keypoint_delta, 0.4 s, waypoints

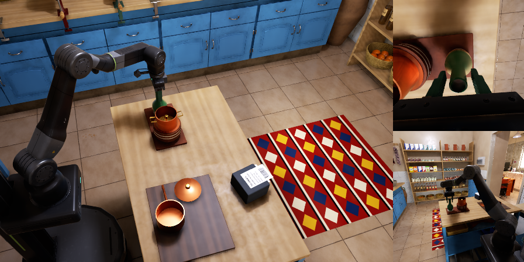R -164 1079 1172, 0 100 0, -30 0 95, 50. Base. Camera 1212, 1 75 66, 100 -2 0

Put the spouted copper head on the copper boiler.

R500490500498501505501500496 B500500500
